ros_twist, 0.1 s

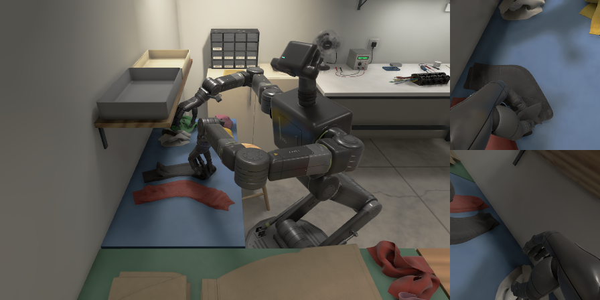R 430 -394 916, 34 7 -94, 92 19 34, 54, tips 15 12 125, 21 81 125, 4 81 125, -12 82 122, -28 83 109. L 416 -130 829, -21 28 -94, -57 74 35, 4, tips 15 -33 125, 20 -52 126, 4 -52 126, -12 -47 122, -28 -49 109. Base. Camera 702 760 1538, -32 -77 -55, -92 39 0

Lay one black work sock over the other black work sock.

right_twist: {linear: {x: 0.000, y: 0.000, z: 0.000}, angular: {x: 0.00, y: 0.00, z: 0.00}}
right_gripper: {position: 0.054}
right_thumb: {thumb_x: 0.000, thumb_y: 0.000, thumb_z: 0.000}
right_index: {index_x: 0.000, index_y: 0.000, index_z: 0.000}
right_middle: {middle_x: 0.000, middle_y: 0.000, middle_z: 0.000}
right_ring: {ring_x: 0.000, ring_y: 0.000, ring_z: 0.000}
right_little: {little_x: 0.000, little_y: 0.000, little_z: 0.000}
left_twist: {linear: {x: 0.020, y: -0.026, z: 0.024}, angular: {x: 0.32, y: 0.26, z: 0.00}}
left_gripper: {position: 0.000}
left_thumb: {thumb_x: 0.000, thumb_y: 0.000, thumb_z: 0.000}
left_index: {index_x: 0.000, index_y: 0.000, index_z: 0.000}
left_middle: {middle_x: 0.000, middle_y: 0.000, middle_z: 0.000}
left_ring: {ring_x: 0.000, ring_y: 0.000, ring_z: 0.000}
left_little: {little_x: 0.000, little_y: 0.000, little_z: 0.000}
cmd_vel: {linear: {x: 0.000, y: 0.000}, angular: {z: 0.00}}
